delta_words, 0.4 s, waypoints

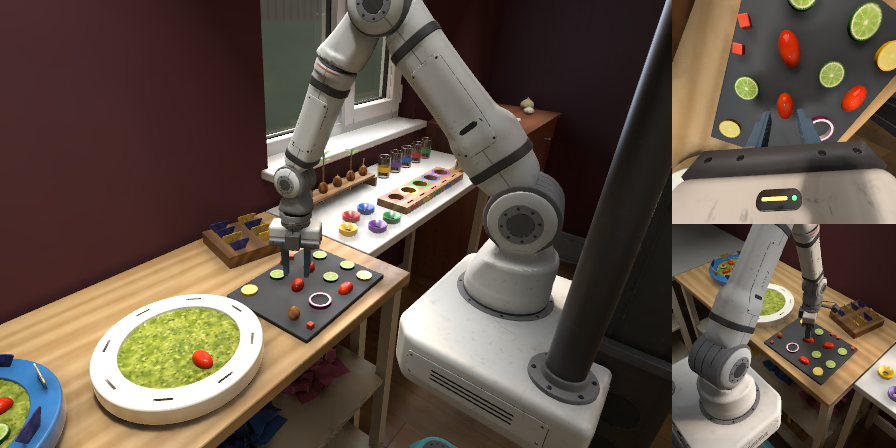R -76 547 832, 0 100 -1, 99 0 -11, 36. Base. Camera 1406, 1 45 89, 100 -3 0

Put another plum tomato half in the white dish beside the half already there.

R right 1 down 7 away 3 cw 1 B500500500
